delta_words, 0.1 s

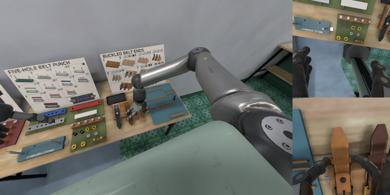R -44 661 334, -3 100 -2, -95 -3 -31, 49, tips 0 -34 145, 23 100 131, 0 33 146, -23 102 130. L -442 357 120, 0 100 0, 93 0 37, 126, tips 0 76 145, 23 -74 147, 0 -74 147, -23 -74 147. Base. Head -22 54. Camera 703, 0 81 59, 100 0 0

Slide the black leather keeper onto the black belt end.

R right 5 up 13 away 3 ccw 1 open 1t500500500i500503497m500500500r500500500 L right 0 tipaway 0 B500500500 E501500
